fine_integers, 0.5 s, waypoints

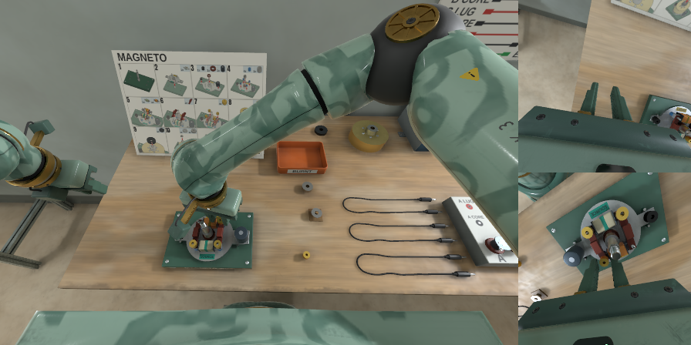R 333 94 70, 0 0 -100, 25 97 0, 23. L 384 382 121, 27 1 -96, 1 -100 0, 24. Base. Head 0 55. Camera 140 1 538, 57 0 -82, 0 -100 0
33311,9435,7006,-3946,-31162,-74,2276,38392,38161,12088,-31084,-70,-4204,2388,0,0,0,5,9616

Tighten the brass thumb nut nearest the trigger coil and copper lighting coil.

33313,9330,7075,13047,-28529,-62,2276,38396,38144,12080,-31081,-70,-4200,2388,-1,-3,0,12,9609
